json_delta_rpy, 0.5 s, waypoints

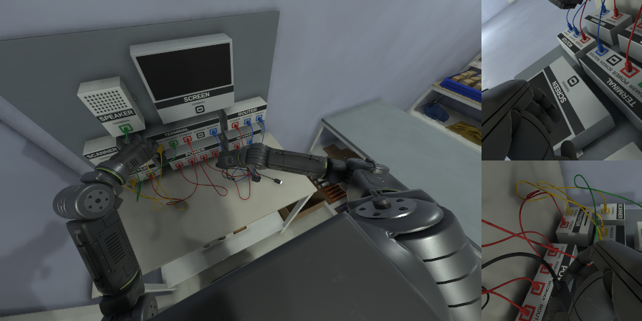R 510 -148 1046, 63 -17 -76, 24 97 -1, 7, tips 15 25 91, 15 53 93, 6 38 53, -8 36 47, -18 35 43. L 540 97 1239, 98 5 -18, -5 100 0, 14, tips 14 -21 90, 14 -58 91, 5 -37 62, -8 -34 55, -18 -33 50. Base. Head -25 52. Camera 121 -33 1576, 56 -26 -79, -42 -91 0

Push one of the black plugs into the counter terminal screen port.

{"right": {"position": {"x": 112.3, "y": 50.6, "z": 17.5}, "rotation": {"roll": 1.1, "pitch": 1.9, "yaw": 13.7}, "grip": 0.00, "thumb": {"thumb_x": 2.8, "thumb_y": 26.0, "thumb_z": -18.4}, "index": {"index_x": 5.9, "index_y": -26.5, "index_z": -20.5}, "middle": {"middle_x": 0.0, "middle_y": -0.2, "middle_z": 0.3}, "ring": {"ring_x": -0.1, "ring_y": -0.8, "ring_z": 0.8}, "little": {"little_x": 0.9, "little_y": 0.0, "little_z": 0.1}}, "left": {"position": {"x": -0.3, "y": 0.6, "z": 0.1}, "rotation": {"roll": 0.2, "pitch": 0.3, "yaw": 0.0}, "grip": 0.18, "thumb": {"thumb_x": -0.4, "thumb_y": -0.4, "thumb_z": -0.4}, "index": {"index_x": 0.0, "index_y": 0.2, "index_z": -0.1}, "middle": {"middle_x": 0.0, "middle_y": 0.0, "middle_z": 0.1}, "ring": {"ring_x": 0.0, "ring_y": -0.8, "ring_z": -0.7}, "little": {"little_x": 0.2, "little_y": 0.0, "little_z": 0.1}}, "base": {"forward": -0.1, "left": 0.0, "turn_left": 0.0}}
